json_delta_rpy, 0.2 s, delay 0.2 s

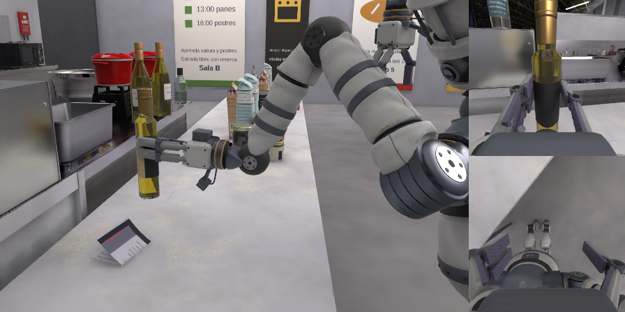R 300 -89 315, -3 0 -100, 0 -100 0, 120. L 553 420 198, 79 62 6, 62 -79 0, 45. Camera -243 794 420, 77 -58 -28, -60 -80 0

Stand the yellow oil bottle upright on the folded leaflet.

{"left": {"position": {"x": -18.5, "y": 24.6, "z": -2.4}, "rotation": {"roll": 0.3, "pitch": -0.1, "yaw": 2.9}, "grip": 0.29}}
